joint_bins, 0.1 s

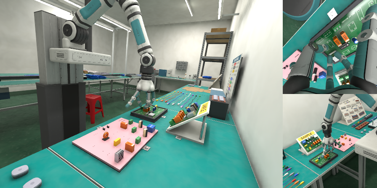R joints -12 45 111 0 24 13, 531 100 55, 0 0 -100, 100 -3 0, 25, tips 0 -20 147, 111 -36 131, 12 17 146, -12 16 147, -110 -36 132. Torso joints 781. Base. Camera 850 -522 275, -47 86 -22, 86 50 9

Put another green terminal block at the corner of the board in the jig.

137 128 128 128 128 118 37 128 128 128 129 128 127 128 128 128 128 128 128 127 127 127 128 128 128 128
